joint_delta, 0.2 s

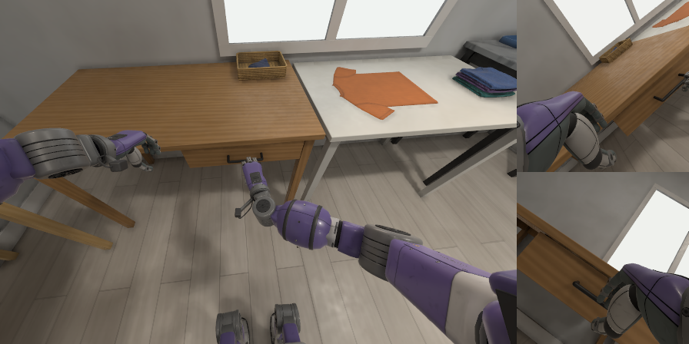R joints 56 20 -71 81 -58 -50 103, 577 -6 715, 68 10 -72, 72 10 69, 28, tips 15 25 125, 22 68 127, 4 67 126, -13 66 123. L joints 131 71 -124 118 35 -37 68, 531 268 872, 17 -3 -99, -97 17 -17, 40, tips 15 -19 124, 21 -74 126, 4 -75 125, -13 -75 121. Torso joints 390. Base. Head -6 54. Camera 172 -7 1260, 59 -6 -81, -10 -99 0

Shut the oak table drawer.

R474582492627540472456524t500488499i500512499m500512499r500513499 L499499500499499500501501t500500500m501500500r500501500 B500500500 E500500
